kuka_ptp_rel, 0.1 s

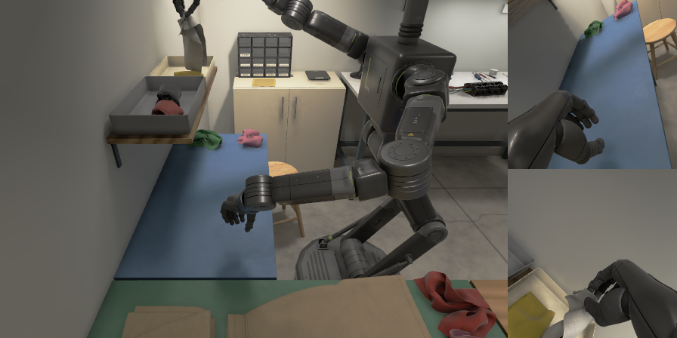R joints 113 11 -62 26 58 -72 1, 715 -211 1388, 29 -10 -95, 95 16 27, 1, tips 17 43 121, 21 59 125, 4 59 124, -13 55 122, -27 58 110. L joints 70 62 -86 73 123 -52 -67, 505 363 913, 2 -4 -100, -50 86 -5, 25, tips 15 -27 124, 21 -66 126, 4 -67 125, -13 -67 122, -27 -69 109. Torso joints 368. Base. Camera 480 1033 1538, -1 -84 -55, -100 1 0

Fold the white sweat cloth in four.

R: GRIP(0.0)
L: GRIP(24.7)
